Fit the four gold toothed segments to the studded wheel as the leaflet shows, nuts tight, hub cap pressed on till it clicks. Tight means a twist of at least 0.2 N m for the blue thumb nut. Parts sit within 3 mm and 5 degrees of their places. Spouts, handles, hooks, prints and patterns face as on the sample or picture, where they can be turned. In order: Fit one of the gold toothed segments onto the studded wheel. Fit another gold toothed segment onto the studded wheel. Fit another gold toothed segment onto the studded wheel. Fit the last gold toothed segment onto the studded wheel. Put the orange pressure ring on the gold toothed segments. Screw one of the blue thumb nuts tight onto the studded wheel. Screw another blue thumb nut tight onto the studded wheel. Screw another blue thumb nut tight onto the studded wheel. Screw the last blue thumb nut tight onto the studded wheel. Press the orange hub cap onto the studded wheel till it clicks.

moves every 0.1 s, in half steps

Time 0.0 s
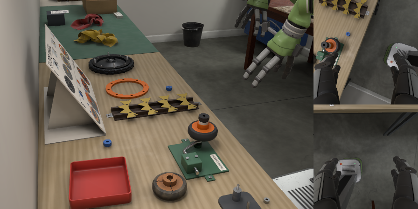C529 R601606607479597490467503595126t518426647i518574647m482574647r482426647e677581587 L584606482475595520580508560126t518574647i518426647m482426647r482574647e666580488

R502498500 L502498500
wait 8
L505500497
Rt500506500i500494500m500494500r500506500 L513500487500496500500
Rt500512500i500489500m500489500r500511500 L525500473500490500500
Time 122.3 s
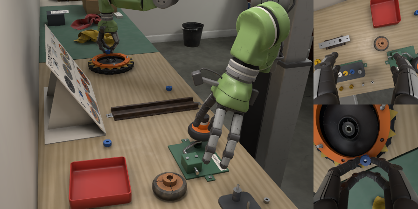C529 R443645649500600500404500527020t518481647i518517647m482507643r482494643e512573615 L529606396469595492498508600126t518574647i518426647m482426647r482574647e572582466

R515500494500598500500t500506498i499491497m500499500r500501500
R511500494500566500500t500502500i500498500
R507498497500536500500t500499500i500501500m500501500r500499500
R504500499500516500500t500499500i500501500m500501500r500499500
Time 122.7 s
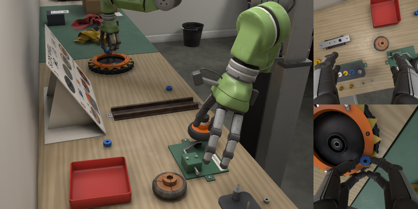C529 R445645648501600500428500570022t518481647i518518647m482508643r482494643e514575614 L529606396469595492498508600126t518574647i518426647m482426647r482574647e572582466

Rt500498500i500502500m500502500r500498500
Rt500498500i500502500m500503500r500497500
Rt500495499i500505499m500509501r500490501
R502498500t500497499i500504499m500511502r500488502
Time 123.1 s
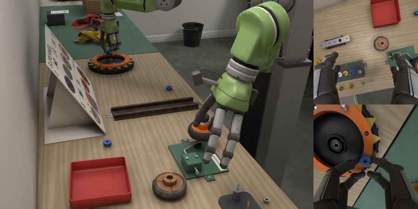C529 R445645648501600500432500573028t518477647i518521647m482511643r482490643e514575613 L529606396469595492498508600126t518574647i518426647m482426647r482574647e572582466

Rt500499500m500510503r500488503
R500498502500480500500i500501500m500507502r500492502
R495498507500440500500m500504501r500495501
R489498508500410500500m500503501r500497501
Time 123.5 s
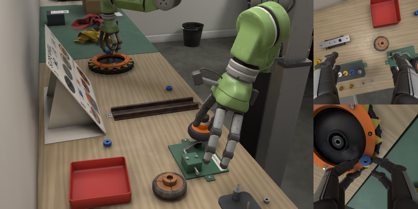C529 R445645648501600500418500557032t518476647i518524646m482522646r482478646e513575614 L529606396469595492498508600126t518574647i518426647m482426647r482574647e572582466

R487498506498400500500
R486500502498398500500
R486500500500400500500
R486498498500400502500
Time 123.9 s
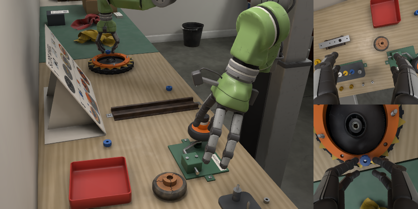C529 R441646649501600500401501486031t518476647i518524646m482523647r482477647e509572615 L529606397469595492498508600126t518574647i518426647m482426647r482574647e572582466

R488498496500398502500
R489496492500398500500
R490496488500398500500
R494498487500400500500
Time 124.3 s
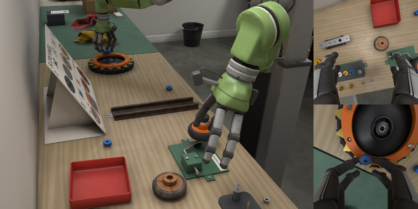C529 R438645647500600500439500421031t518476647i518524646m482523647r482477647e507570615 L529606396469595492498508600126t518574647i518426647m482426647r482574647e572582466

R496500485500400500500
R498500486500398500500
R502498486500398500500
R504498485500398500500
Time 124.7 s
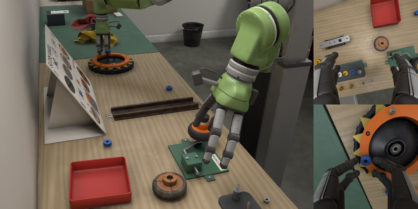C529 R438645644500600500510500401031t518476647i518524646m482523647r482477647e507570614 L529606396469595492498508600126t518574647i518426647m482426647r482574647e572582466

R506498485500398500500
R510498487500400500500
R514500490498400500500
R513500492500398500500
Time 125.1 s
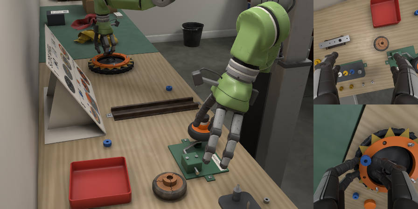C529 R439645641500600500576500435031t518476647i518524646m482523647r482477647e510571612 L529606396469595492498508600126t518574647i518426647m482426647r482574647e572582466

R515498494500398500500
R517498495500400500500
R518500499500400500500
R518500503500398500500
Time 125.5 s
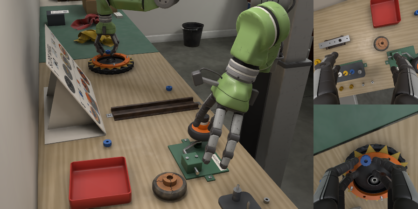C529 R442645640500600500600500505031t518476647i518524646m482523647r482477647e513572610 L529606396469595492498508600126t518574647i518426647m482426647r482574647e572582466

R515498504500398498500
R515498506500398498500
R515500510498398500500
R512500514498400500500t500506500i500496501m500494500r500505500
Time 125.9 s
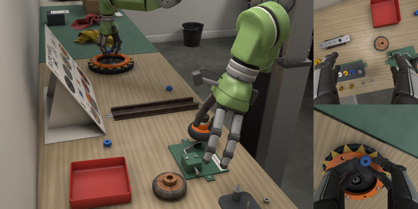C529 R445645641500600500568500573031t518476647i518524646m482523647r482477647e515572611 L529606396469595492498508600126t518574647i518426647m482426647r482574647e572582466

R508498513500400500500
R506498511500418500500t500506500i500495500r500505500
R505500507500456500500t500502500m500499500r500502500
Rt500507497i500490497m500491497r500509497
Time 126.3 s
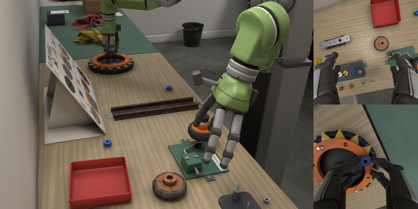C529 R446645644500600500518500598023t518481647i518520647m482518647r482482647e515571611 L529606396469595492498508600126t518574647i518426647m482426647r482574647e572582466

Rt500516493i500478491m500479491r500521491
Rt500523489i500470485m500470485r500529485
R502498498500518500500t500521491i500473487m500479489r500520490
R499498494500556500500i500474488m500486493r500513494
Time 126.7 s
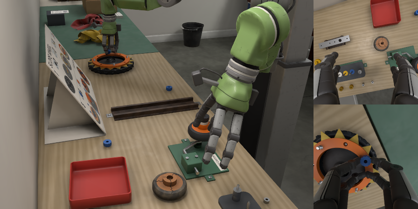C529 R446646643501600500523500597019t518483646i518518646m482505642r482494642e515571611 L529606396469595492498508600126t518574647i518426647m482426647r482574647e572582466

R496498489500586500500t500518493i500476490m500489495r500511495
R494498489500598502500t500517493i500478491m500491496r500509496
R491498491502598502500t500516494i500480492m500492497r500508497
R489498492500598500500t500514495i500481493m500493497r500506498
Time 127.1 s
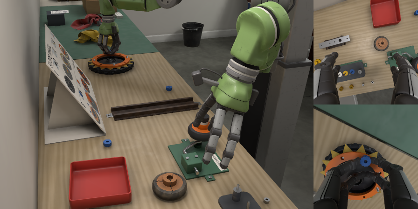C529 R445646641500600500579500561019t518483646i518518646m482505642r482494642e515572610 L529606396469595492498508600126t518574647i518426647m482426647r482574647e572582466

R489498494500598500500t500513495i500483494m500495498r500505498
R488498496500598500500t500512495i500484494m500496498r500504498
R488498500500598500500t500510496i500487495m500499499r500502499
R488498502500598500500t500509497i500488496m500501500r500500501
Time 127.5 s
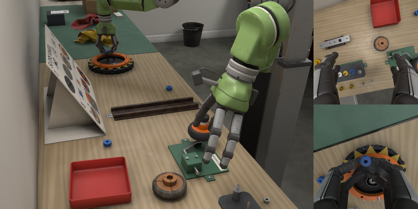C529 R442646640501600500600499492020t518483647i518518646m482506643r482493643e512572611 L529606396469595492498508600126t518574647i518426647m482426647r482574647e572582466

R487498504502598500500i500489496r500499500
R489498506502598500500t501508497
R491498509500598502500
R492498511500598502500
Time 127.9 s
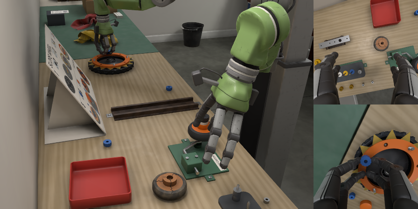C529 R439646641501600500575500434020t518482647i518519646m482507643r482492643e509571612 L529606396469595492498508600126t518574647i518426647m482426647r482574647e572582466

R494498513500598500500t500510496i500486495m500497499r500503499
R496498515500598500500t500511496i500485495m500496499r500504499
R500498516500596500500i500484494m500496498
R502498514502596500500i500485495
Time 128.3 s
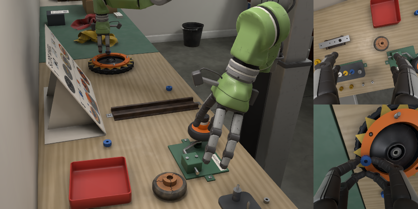C529 R438646644501600500503500400020t519483647i518519646m482506643r482493643e507570614 L529606396469595492498508600126t518574647i518426647m482426647r482574647e572582466

R502498512502586500500t500506498i500491497m500498499r500502499
R503498509500556500500t500501500i500499500m500500501r500500499
R503498505500530500500t500499500i500501500m500501500r500499500
R502498502t500499500i500502500m500502500r500498500
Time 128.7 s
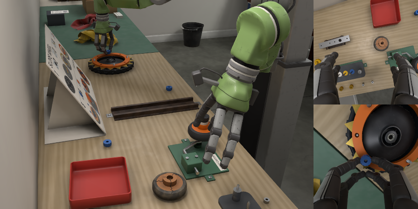C529 R438645646501600500458500409023t519481647i518520647m482507643r482492643e507570615 L529606396469595492498508600126t518574647i518426647m482426647r482574647e572582466

Rt500498500i500502500m500503500r500497501
Rt500498499i500503499m500503500r500497500
Rt500495500i500504500m500510502r500491502
Rt500497500i500502500m500512503r500489503
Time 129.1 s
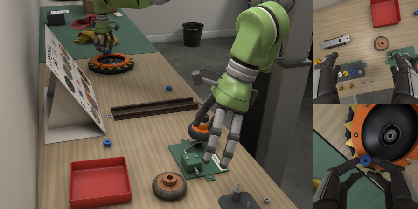C529 R438645646501600500458501409028t519478647i518523646m482511643r482488643e507569615 L529606396469595492498508600126t518574647i518426647m482426647r482574647e572582466

Rt500498500m500511503r500490503
R504498501m500508502r500493502
Rr500496501
hold
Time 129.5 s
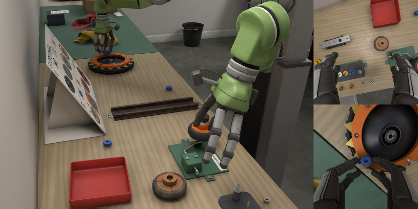C529 R438645647501600500458501409031t519477647i518524647m482523646r482478647e507570615 L529606396469595492498508600126t518574647i518426647m482426647r482574647e572582466

Rr500498500
Rm500501500
R502498498500496502500
R501498494500470502500
R500498490500436500500t500502500i500498500m500498500r500502500
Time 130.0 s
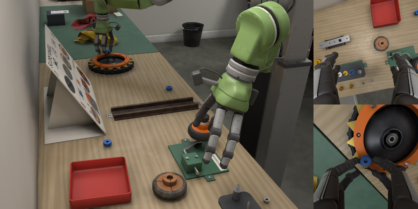C529 R438645646500600500473500404031t519477647i518524647m482523646r482477646e508570615 L529606397469595492498508600126t518574647i518426647m482426647r482574647e572582466

R500498488500418500500t500505500i500495500m500495500r500505500
R502500488500420500500t500505500
R503500492500448500500t500505500i500495500m500495500r500505500
R503498496500480500500t500503499i500496499m500496499r500504499
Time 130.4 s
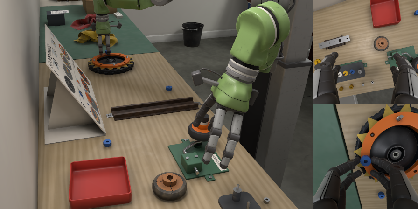C529 R438645644500600500519500402023t519481647i518520647m482518646r482482646e508570613 L529606396469595492498508600126t518574647i518426647m482426647r482574647e572582466

Rt500512495i500482493m500484494r500516494
Rt500521490i500470485m500473486r500527486
R502498502500506500500t500524488i500466482m500471484r500529484
R501498506500536500500t500525488i500466482m500479488r500521488
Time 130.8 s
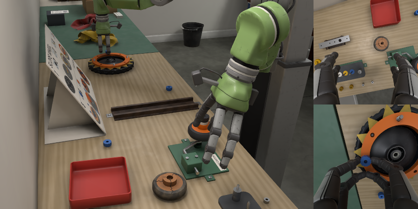C529 R438646644500600500515500401019t519483646i518518646m482505641r482495641e508570613 L529606397469595492498508600126t518574647i518426647m482426647r482574647e572582466

R502496512500574500500m500481490r500519490
R504496515500592500500m500480489
R506498515500594500500i500465482r500520489
R506498513500586500500
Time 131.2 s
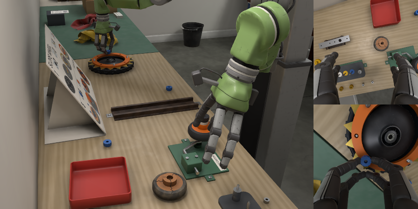C529 R438646647501600500451500413019t519483646i518518646m482505641r482495641e507570615 L529606396469595492498508600126t518574647i518426647m482426647r482574647e572582466

R509498509502576500500
R509500507502570500500
R509500507500570500500
R511500508500570500500
